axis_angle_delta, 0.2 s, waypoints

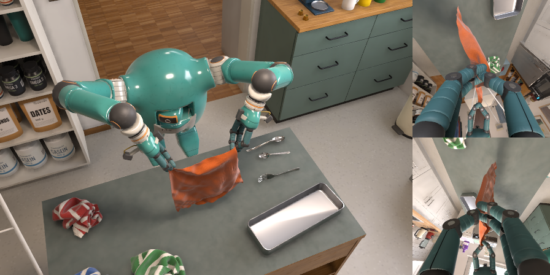R 579 -127 1193, 21 41 -89, -97 0 -23, 0, tips 0 -1 145, 12 0 145, -12 0 146. L 579 97 1195, 21 -41 -89, 97 -1 24, 0, tips 0 1 144, 12 2 146, -12 -1 146. Base. Camera 1252 -234 2101, -62 21 -76, 33 94 -1

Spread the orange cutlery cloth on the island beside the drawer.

right position: 2.0 -0.9 -0.4; rotation: -0.25 -0.96 -0.14 3.7; thumb: 0.0 2.5 -1.6; index: 0.0 -1.8 -1.0; middle: 0.0 -1.8 -1.1
left position: 2.0 -0.3 -0.4; rotation: 0.16 -0.98 0.13 3.9; thumb: 0.0 -2.2 -1.5; index: 0.0 1.8 -1.0; middle: 0.0 2.0 -1.1
base: 0.0 0.0 0.0
